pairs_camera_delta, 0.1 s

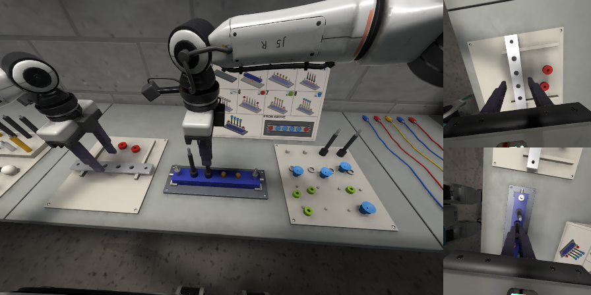R -38 29 427, 0 68 74, 6 -73 68, 10. L -355 35 493, 0 68 74, 6 -74 67, 60. Base. Head 3 47. Camera 445, 0 -68 -74

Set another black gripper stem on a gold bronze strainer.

R: position x=+1 y=+1 z=+1 rotation rx=-0.1 ry=+0.0 rz=-0.2 grip=+20 | L: position x=+0 y=+0 z=+0 rotation rx=+0.0 ry=+0.0 rz=+0.0
